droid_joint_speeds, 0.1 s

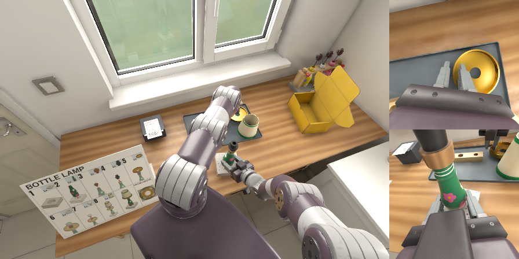R joints -42 60 63 42 -45 -50 12, 362 245 71, 15 87 -47, 98 -18 -1, 55. L joints 25 95 -8 56 -40 13 -124, 602 476 32, 34 32 -88, 68 -73 0, 23. Torso joints 911. Base. Head 50 56. Camera -11 57 905, 36 43 -83, 76 -64 0

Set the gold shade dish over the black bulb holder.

[0.00, 0.00, 0.00, 0.00, 0.00, 0.00, 0.00, 0.55, 0.00, 0.01, -0.01, -0.01, 0.07, 0.02, -0.06, 0.75, 0.000, 0.000, 0.000, 0.00, 0.00, 0.00]
